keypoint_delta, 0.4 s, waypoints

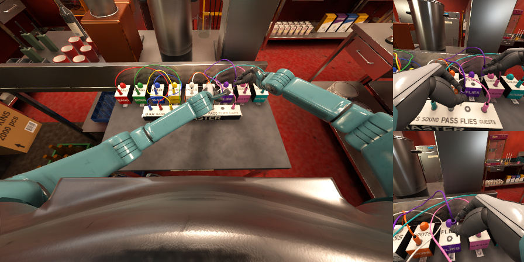R 199 455 518, -63 72 28, 41 0 91, 2, tips 15 35 124, 16 60 126, 7 45 64. L 110 472 430, 65 72 25, 36 0 -93, 2, tips 15 -35 124, 16 -58 125, 7 -45 63. Base. Head 0 62. Camera 611, 0 88 47, 100 0 0

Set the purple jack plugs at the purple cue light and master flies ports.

R496518501502500506499500497t500505499i501495499m500500501 L503522497500500505503500497t501495499i501505499m500500502 B500500500 E500499
